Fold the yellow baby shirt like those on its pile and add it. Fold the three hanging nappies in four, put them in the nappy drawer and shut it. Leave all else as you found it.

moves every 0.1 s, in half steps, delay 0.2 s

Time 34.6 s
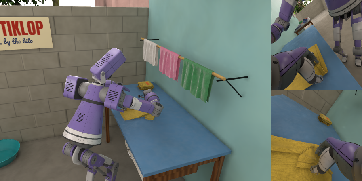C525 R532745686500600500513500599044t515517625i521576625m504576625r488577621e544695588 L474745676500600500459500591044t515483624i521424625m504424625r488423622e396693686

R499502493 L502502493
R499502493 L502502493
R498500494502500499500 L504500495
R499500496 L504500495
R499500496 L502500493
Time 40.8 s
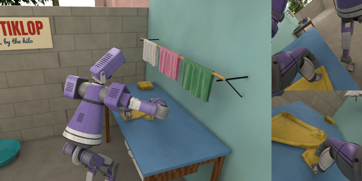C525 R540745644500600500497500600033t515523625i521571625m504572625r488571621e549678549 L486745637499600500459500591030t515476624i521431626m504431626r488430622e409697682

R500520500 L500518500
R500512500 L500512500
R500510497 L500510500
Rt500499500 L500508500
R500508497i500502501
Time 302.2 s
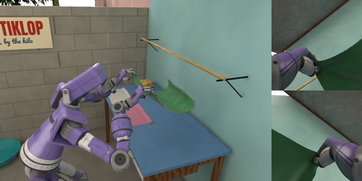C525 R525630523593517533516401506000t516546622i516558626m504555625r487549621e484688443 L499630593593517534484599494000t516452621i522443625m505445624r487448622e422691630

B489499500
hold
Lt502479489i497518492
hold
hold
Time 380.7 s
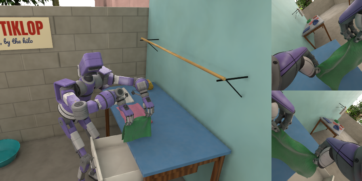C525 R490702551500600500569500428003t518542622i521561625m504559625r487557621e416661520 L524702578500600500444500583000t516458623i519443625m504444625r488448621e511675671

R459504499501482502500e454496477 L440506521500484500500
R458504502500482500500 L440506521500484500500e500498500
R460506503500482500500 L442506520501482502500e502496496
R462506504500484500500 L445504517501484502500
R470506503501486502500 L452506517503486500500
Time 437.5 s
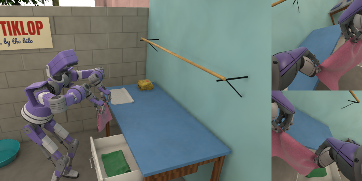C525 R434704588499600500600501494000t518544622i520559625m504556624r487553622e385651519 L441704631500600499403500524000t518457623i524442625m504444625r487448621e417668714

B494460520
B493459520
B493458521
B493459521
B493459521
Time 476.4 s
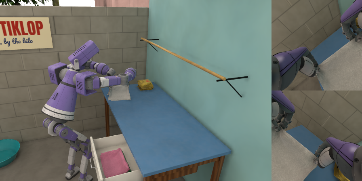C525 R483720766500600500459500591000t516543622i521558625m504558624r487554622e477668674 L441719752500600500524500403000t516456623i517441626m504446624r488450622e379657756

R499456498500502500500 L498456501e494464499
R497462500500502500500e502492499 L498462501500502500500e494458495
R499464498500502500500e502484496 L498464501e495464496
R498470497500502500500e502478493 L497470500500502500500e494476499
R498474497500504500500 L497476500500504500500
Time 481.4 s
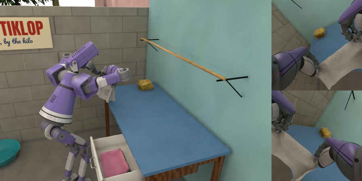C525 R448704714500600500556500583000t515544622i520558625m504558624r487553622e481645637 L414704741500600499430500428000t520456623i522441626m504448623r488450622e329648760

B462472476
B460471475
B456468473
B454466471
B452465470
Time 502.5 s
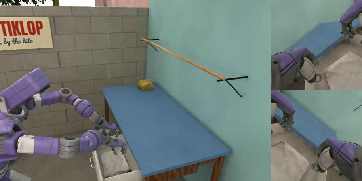C525 R475744522511599505590488541027t515526624i521567625m504569625r487568622e421669444 L461744564511599503404512476036t515479624i521428626m504428625r487427622e370672593

R445490472505496491500t501512497i500493498m500497499 L454486500502502493500
R440490468504496489500t500501500i500499500m500499500 L447486500502502493500
R437492468504496489500t500506499i500496499m500498500e487508444 L447486500501504492500
R437492468507498490500t499494502i500503501e486508445 L446486502501504492500
R436494466507498490500t500495501e485510451 L446486502501502492500
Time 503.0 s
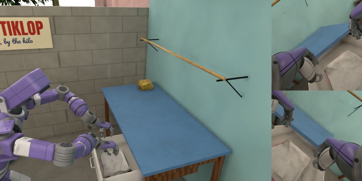C525 R463741516519598509588479543014t516535623i521561624m504565624r487565622e420670432 L451741564517598504404518478036t515479624i521428626m504428625r487427622e363670600

R440496468506498488500e484514457 L450488501502502493500
R442498471506498488500t500499500i500500501m500499500r500499500e483520462 L453488501502502493500
R448502472507500490500t500501500i500499500m500499501e484520467 L456492501501502494500
R449508474505500491500t500502500i500498500m500499501r500498500e485522471 L456494501501502494500
R450510475506500488500t500504499i500497499r500498500e486526478 L457492503501502494500
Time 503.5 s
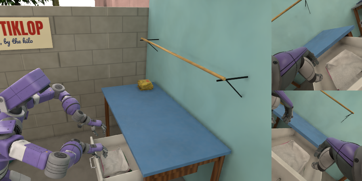C525 R447739508530594515584466543020t515529624i521564626m504564625r487565622e415673420 L437737565526597506405526481036t515479624i521428626m504428625r487427622e351670608

R451516472506500488500t501509498i500494499m500498499r500497500 L457492503501502494500
R451520472506500488500t500501500i500499500 L457492503501504494500
R452522474506500488500t500505499i500496499m500497499r500498500 L460492503502502496500
R450524475507500487500t499497501i500500501m500499500e483536488 L460492503502502496500
R453526475507500487500t500502499i500498499r500498500e484534489 L460492503501502494500
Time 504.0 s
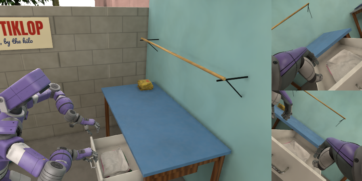C525 R432743500541589521579454540011t516535623i521559625m504562625r487561622e410683412 L425734566532595506407532484036t515479624i521428626m504428625r487427622e338672614

R456526476507500487500t501511496i499493497m500497499 L461494502
R456528476506500488500t500502501i500499500m500496500r500497500 L464496503500502497500
R460528478506500488500t500500501i500500501m500499500 L470496503502502496500e471496508
R461530479506500488500t499493503i500503502m500500501e470544488 L471496505501500494500
R461532482504500489500t500499500i500501500e462550484 L474496502
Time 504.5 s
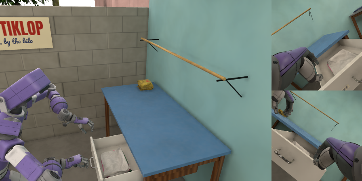C525 R421748494551582526573443537000t516541622i521555624m504558624r487559622e406691409 L415732567535593506408536485036t515479624i521428626m504428625r487427622e330672616

R459536483504500489500t501508497i500496498m500497499r500499500e463550488 L474498502500500497500
R460542488507500490500t500501500i500499500m501500500e470548500 L477498503
R460548491507500490500t500505499i500497500m500499500e468550507 L477498503500500497500
R458552492504500489500t499496502i500502501 L477498503500500497500
R455552494504500489500t500501500i500499500r500496500 L478498502500500497500
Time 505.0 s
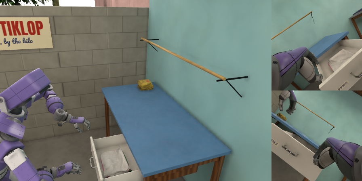C525 R410759490560574531566433533001t515540623i521555625m505557625r487557622e395706408 L408731568539592507409539485036t515479624i521428626m504428625r487427622e321672618

R459550496505500491500t501511496i500493498m500496499r500495500e461548512 L481500502
R465550497504500492500t500502501i500496501m500496501r500495500e452546504 L481500502500500497500
R470544498504500492500i500497501m500496501e462538507 L484498502
R472536499504500495500t500500502m500496501 L488498501
R482526499502500496500t501509497i499493497m500497498 L494500502
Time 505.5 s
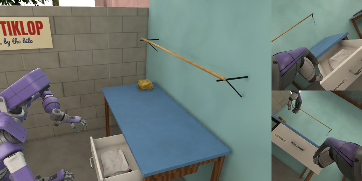C525 R400771489566567533560426531000t515543623i521554626m504554625r487552622e387717410 L403731568541591507410542485036t515479624i521428626m504428625r487427622e317672618

R489518499t502517494i499490496m500495498 L497502502
R496508501t502517493i499490496m500496498 L498502501
R498502501t502513495i499491497
Rt501502499i500497499m501500500
Rt501500499i500497499
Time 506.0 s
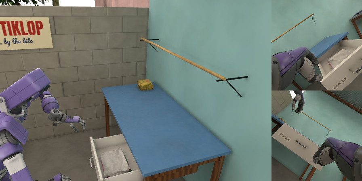C525 R396777489568564535557423529000t514545624i521552626m504550625r487551622e382722413 L401731569541591507410542486036t515479624i521428626m504428625r487427622e314672618

hold
Rt501504499
B504500500
Ri500497499 B515500500
B530500500
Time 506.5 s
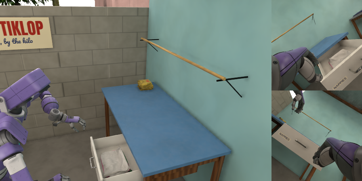C525 R396777489568565535557424529000t514542624i521552626m505551625r487551622e382722413 L401731569541591507410542485036t515479624i521428626m504428625r487427622e314672618

L507504502500500500500 B544500501
B554500501
B556501500
B552501500
Rt500503498 L497498500 B545500501
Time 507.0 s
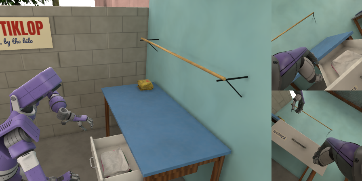C525 R416777496568565535557424529000t515542624i522552626m505551625r487551622e405722421 L421731576542591507411542485036t515479624i521428626m504428625r487427622e337672626

B534500501
B518500500
hold
hold
hold
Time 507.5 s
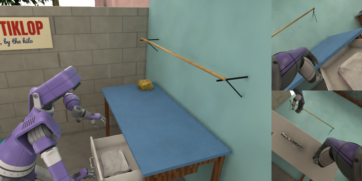C525 R434777502568565535558424530000t514542624i522551626m505551625r487551622e420722426 L438731582541591507410542485036t515479624i521428626m504428625r487427622e351672631

hold
hold
Rt501504499
hold
hold
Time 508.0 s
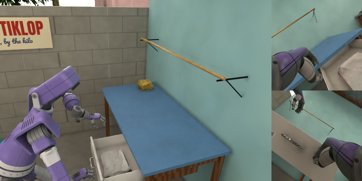C525 R433777502568565535557424530000t514542624i522551626m505551625r487551622e419722426 L437731582542591507411542485036t515479624i521428626m504428625r487427622e350672631

R503500500
R504500502
R508500501
R511502504
R514502505
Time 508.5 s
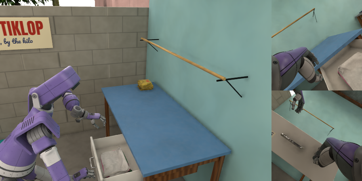C525 R433777502568565535557424530000t515542624i522551626m505551625r487551622e420722426 L437731582542591507411542485036t515479624i521428626m504428625r487427622e351672631

R516502505
R519502505
R519502505
R519500505
R523500507502500499500
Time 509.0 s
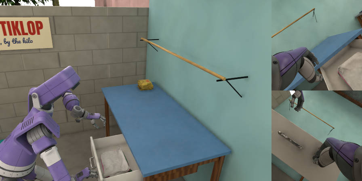C525 R438778503568565535557424530000t515542624i522551626m505550625r487551622e421721427 L437731582542591507411542485036t515479624i521428626m504428625r487427622e351672631

R526502510t500504499m499500500
R529502511
R530502510500500497500e514496512
R533502510
R535504513
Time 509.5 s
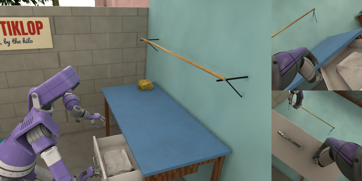C525 R445778506569563535556422529000t514542624i522551626m504549625r487551622e423720428 L437731582542591507411542485036t515479624i521428626m504428625r487427622e351672631

R538504513502500499500
R538502513
R539502515500500497500
R539504515502500496500
R541504514e515498519
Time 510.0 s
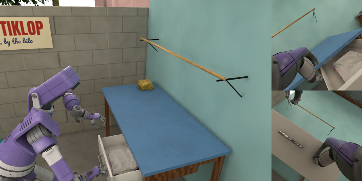C525 R454778509570562536555421528000t514542624i522551626m504549625r487551622e426720430 L437731582542591507411542485036t515479624i521428626m504428625r487427622e351672631

R540502512502500499500
R541502514500500497500
R538504513500500497500
R537504515502500499500
R535502513502500499500
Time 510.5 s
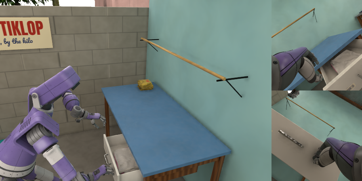C525 R465779513572559537552419527000t514542624i522551626m504550625r487551622e429720435 L437731582542591507411542485036t515479624i521428626m504428625r487427622e351672631

R535502513500500497500
R534502512500500497500
R534504512502500499500e510498520
R534504512502500499500i499497499e512498521
R535504513500500497500t501505499
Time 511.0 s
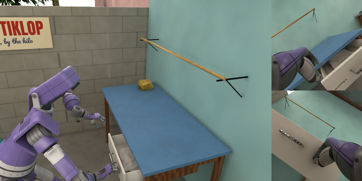C525 R474780516573557537550418526000t514542624i522551626m504549625r487551622e430720438 L437731582542591507411542485036t515479624i521428626m504428625r487427622e351672631

R535504513500500497500
R538504513502500499500
R538504513502500499500t501504499
R538502513500500497500i500497499
R537504515500500497500
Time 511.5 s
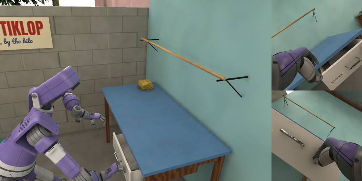C525 R484781519575555538549416525000t514542624i521552626m504550625r487551622e432720444 L437731582542591507411542485036t515479624i521428626m504428625r487427622e351672631

R535504513502500499500t501503499
R534504512502500499500
R533502510
R531504511500500497500
R529504511
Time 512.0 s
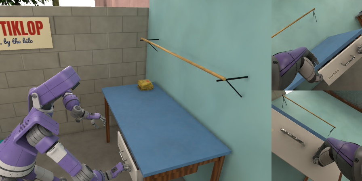C525 R493781522576552539547415524000t514542624i522551626m504550625r487551622e433721451 L437731582542591507411542485036t515479624i521428626m504428625r487427622e351672631

R525504509502500499500e504500528
R523502507
R520500507
R515502506
R511502504500500497500
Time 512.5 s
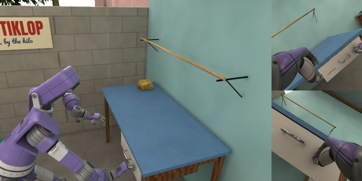C525 R500782525577551540545414523000t514542624i522551626m504550625r487551622e434721457 L437731582542591507411542485036t515479624i521428626m504428625r487427622e351672631

R507502502
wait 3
R501500502
R504500502i500498499
R508500504
R511500504
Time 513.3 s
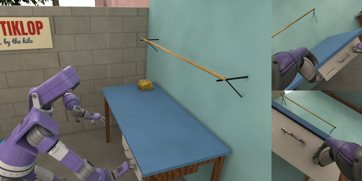C525 R502782526577550540544413523000t514542624i522551626m504550625r487551622e433722460 L437731582542591507411542485036t515479624i521428626m504428625r487427622e351672631

R510500503t500504498
R508500504
R508500504
R510500503
R510500503501502502500
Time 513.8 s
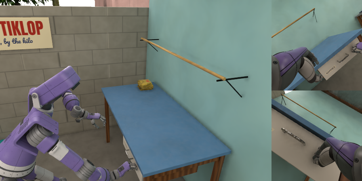C525 R505782526577550540544413523000t514542624i522551625m504550625r487551622e433722463 L437731582542591507411542485036t515479624i521428626m504428625r487427622e351672631

R510500503
R510502503
R510502503
R508500504
R508500504
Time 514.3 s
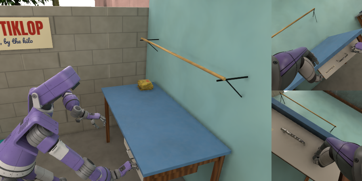C525 R507782527577550539545413522000t514542624i522551625m504550625r487551622e433722465 L437731582542591507411542485036t515479624i521428626m504428625r487427622e351672631

R510500503
R510500503
R511500504t501504499
R500502500
Rr500501500
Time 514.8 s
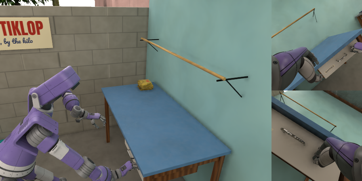C525 R508782528577550539545413522000t514542624i522550625m504549624r487550622e432723467 L437731582542591507411542485036t515479624i521428626m504428625r487427622e351672631

hold
hold
hold
hold
R497500500t500503499i500499500
R490500497t500500499i500502500m500503500r500503500
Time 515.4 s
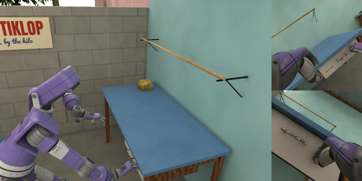C525 R508782527577550539545413522000t514542624i522551625m504549625r487551622e432723466 L437731582542591507411542485036t515479624i521428626m504428625r487427622e351672631

R481498495t500494500i500506500m500507500r500507500
R471498492t500491500i500511501m500508500r500508500
R464498490i500507501m500507501r500506500
R462498487i499503500
R461498485500498500500
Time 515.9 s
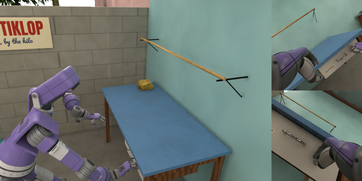C525 R503782526577550539545413522008t514536624i522560626m504557625r487558621e433722460 L437731582542591507411542485036t515479624i521428626m504428625r487427622e351672631

R459496486t501500501
R459496486t501501501i500499500
R462496484t501498501i500502500m500503500r500503500
R465496481498500501500t500498500
R465492481m500502500e504490469
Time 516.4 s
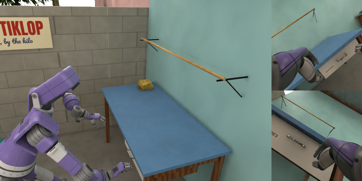C525 R492781522577550540545414523011t515534624i521560626m504560626r487560621e432722451 L437731582542591507411542485036t515479624i521428626m504428625r487427622e351672631

R464486483498498501500t500496500i500504500m500503500r500504500e506486468
R463482481498500504500t500498500i500502500m500501500r500502500
R461480479496500505500t500495500i500505500m500505500r500505500
R459476479496500505500t500499500i500501500m500502500r500501500
R459474479498500507500t500494500i500506500m500506500r500506500
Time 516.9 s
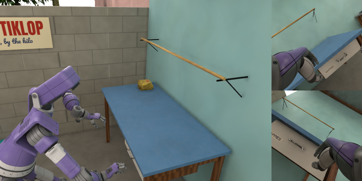C525 R482778517575553538547415524020t515529625i521564626m504564626r487565621e433719440 L437731582542591507411542485036t515479624i521428626m504428625r487427622e351672631

R460474478496500508500t500498500i500501500m500501500r500501500
R461474479496498508500t500494500i500506500m500506500r500506500e502478463
R461472479498498507500t500499500i500501500m500501500r500501500e502476466
R465472481498500507500t500494500i500506500m500506500r500506500e498480468
R465474481496500508500t500499500i500501500m500501500r500501500e497482470
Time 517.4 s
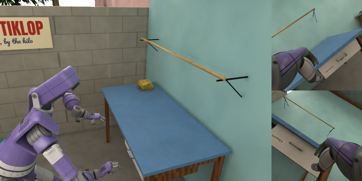C525 R471771511571560537553420528032t515523624i521571626m504571626r487571622e432713429 L437731582542591507411542485036t515479624i521428626m504428625r487427622e351672631

R469476483495500506500t500494500i500506500m500506500r500506500
R473478485496500505500t500499500i500501500m500501500r500501500
R477482487496500505500t500494500i500506500m500506500r500506500
R480484490498500504500t501499500i500501500m500501500r500501500
R486488495500500503500t501494500i500506500m500506500r500506500
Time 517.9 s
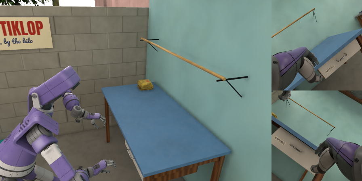C525 R463765507568565535558424530042t514519625i521576626m504576626r487576622e431709423 L437731582542591507411542485036t515479624i521428626m504428625r487427622e351672631

R492492496500500503500t500492500i500508500m500508500r500508500
Rt500492500
hold
hold
hold
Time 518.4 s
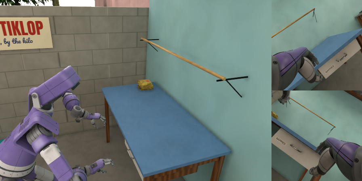C525 R459762505566567534560426531061t515509625i521585626m504585626r487586622e430708420 L437731582542591507411542485036t515479624i521428626m504428625r487427622e351672631

hold
hold
hold
hold
hold
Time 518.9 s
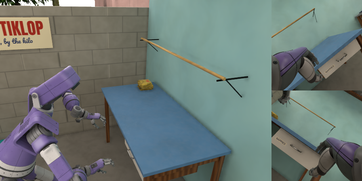C525 R459762506566567534560426531062t515508625i521586626m504586626r487586622e430708420 L437731582542591507411542485036t515479624i521428626m504428625r487427622e351672631

hold
hold
hold
hold
hold
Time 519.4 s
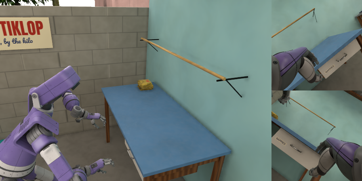C525 R459762506566567534560426531062t515508625i521586626m504586626r487586622e430708420 L437731582542591507411542485036t515479624i521428626m504428625r487427622e351672631

done
